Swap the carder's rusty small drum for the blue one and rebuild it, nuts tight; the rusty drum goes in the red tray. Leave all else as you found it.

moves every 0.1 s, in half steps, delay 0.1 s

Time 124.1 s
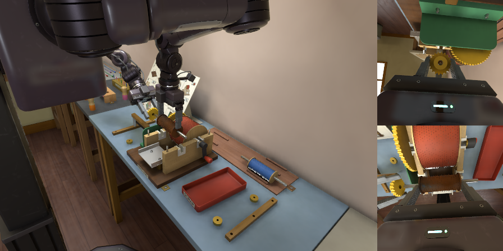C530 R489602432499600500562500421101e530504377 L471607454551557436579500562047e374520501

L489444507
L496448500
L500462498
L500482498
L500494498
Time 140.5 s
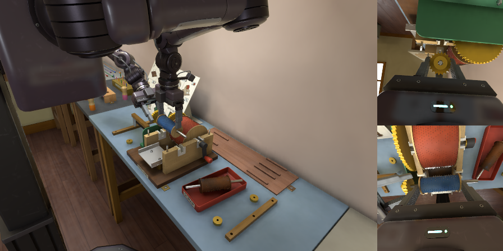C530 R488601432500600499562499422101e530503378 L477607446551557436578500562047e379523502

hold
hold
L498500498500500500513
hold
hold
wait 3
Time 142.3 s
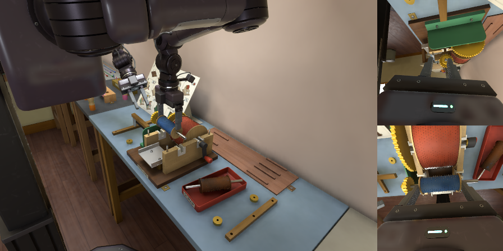C530 R488603431500600500562500422101e530504378 L457602462544571445588479542034e361513497

R500550498 L428522541546544497500
R500540498 L426522541544546497500
R500528496 L428526539542546499500
R500522496 L432536536541548503500
R500518496 L441548531539550505500
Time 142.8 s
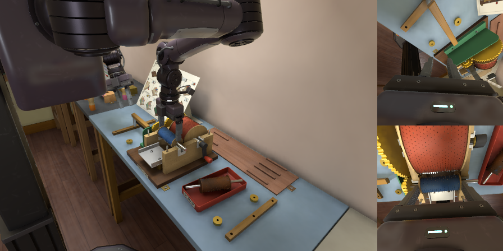C530 R489615432500600500562500422101e529511380 L437609475528589464594467492034e352511492

R500516498 L453562528537550506500
R500512498 L468570520533550508500
L481574512532550512500
L491564505530548513500e573518536
L494544503526546513500e566512530
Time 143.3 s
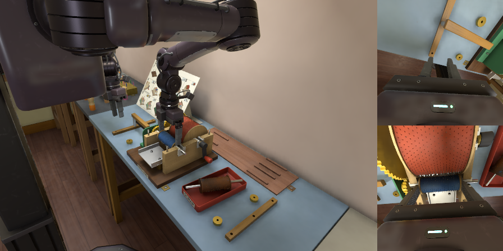C530 R489619432500600499562499422101e528514381 L426626482509599487579485440034e359514496

L498522504519534510500
R500500496 L496508497509516507500
hold
hold
hold
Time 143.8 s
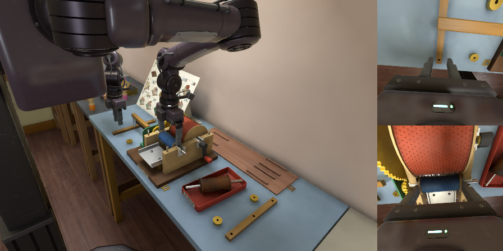C530 R489619432500600500562499422101e528514381 L425633483499600500561500421034e369516500

R500502498500500502510
hold
hold
hold
hold
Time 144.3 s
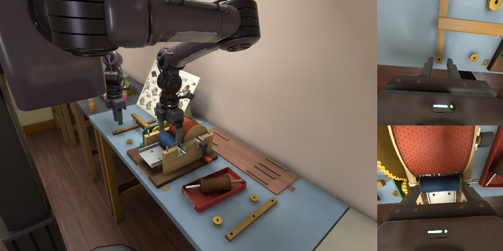C530 R489619432500600499562499422101e528514381 L425633483500600500562500421034e369516500

hold
R500490496
R500476496
R503462492502500500460
R510454481500500500460
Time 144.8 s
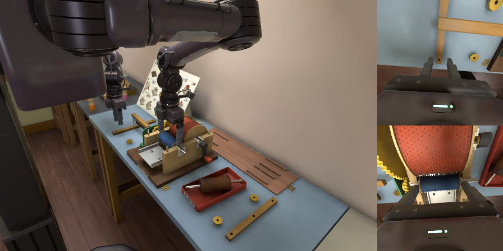C530 R489617432500600500562500422110e529513380 L425633483500600500562500421034e369516500

R525460459500500500460
R542476431500500500500e529474436
R556490411500500500460e532478416
R559496406500500500460
R561500404500500500466
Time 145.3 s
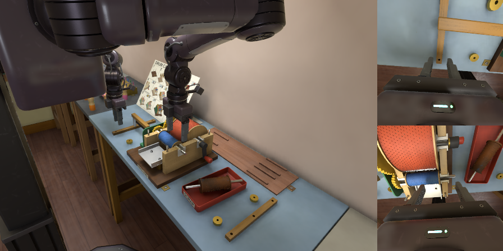C530 R498609418500600500562500421068e536505364 L425633483500600500562500421034e369516500

R559500406
R560500408
R559500406
R559500406e484510381
R561500404
